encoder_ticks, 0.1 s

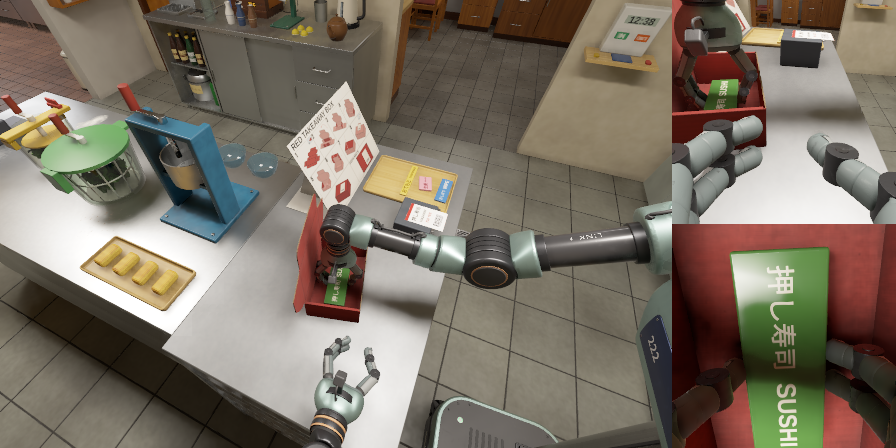R joints 51 -4 45 -3 -96 -8, 659 -192 27, 0 0 -100, 98 19 0, 51, tips 0 -34 146, 12 35 146, -12 34 146. L joints 25 -1 77 71 -94 11, 549 5 117, -1 -95 -31, -100 1 0, 30, tips 0 25 146, 12 -23 146, -12 -22 147. Torso joints 737. Base. Camera 504 229 796, 23 -60 -76, -94 -34 -1
2632,1997,2556,2019,959,1961,51,0,-34,146,12,35,146,-12,34,146,2330,2032,2923,2854,983,2169,30,0,25,146,12,-23,146,-12,-22,147,737,0,0,2048

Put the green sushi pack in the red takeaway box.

2630,1996,2561,2018,955,1962,49,0,-34,146,12,35,146,-12,35,146,2330,2032,2923,2854,983,2169,30,0,25,145,12,-23,146,-12,-23,147,737,0,0,2048
